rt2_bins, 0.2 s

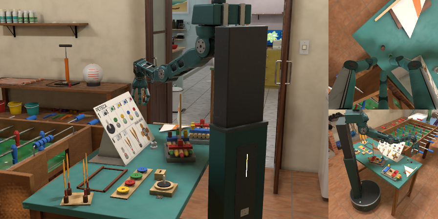R 712 8 167, 0 0 -100, -90 43 0, 34, tips 0 -25 152, 22 13 152, -22 13 152. Base. Camera -1272 1100 668, 82 -52 -23, -54 -84 -1

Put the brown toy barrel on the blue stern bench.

0 128 128 113 128 128 128 197 128 128 128 128 128 128 128 128 128 128 128 128
